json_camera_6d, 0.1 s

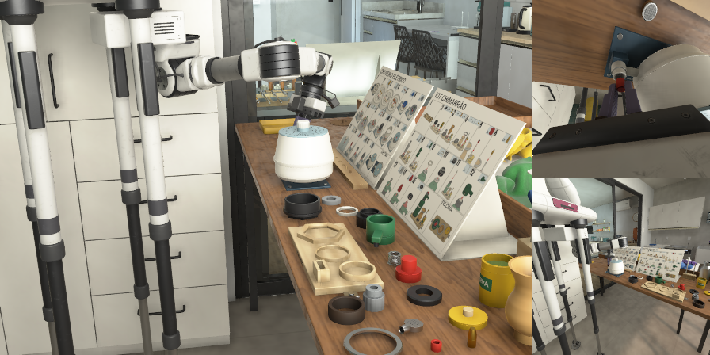R 88 -112 1825, -29 96 5, 61 22 -76, 14. Base. Camera 527, -3 -96 -29
{"arm": {"position": [0.088, -0.112, 1.825], "rotation": [0.741, 0.192, 0.643, 0.606, 0.220, -0.764], "gripper": 0.014}, "base": [0.000, 0.000, 0.000]}

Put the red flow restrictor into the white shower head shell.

{"arm": {"position": [0.088, -0.110, 1.827], "rotation": [0.741, 0.192, 0.643, 0.606, 0.220, -0.764], "gripper": 0.008}, "base": [0.000, 0.000, 0.000]}
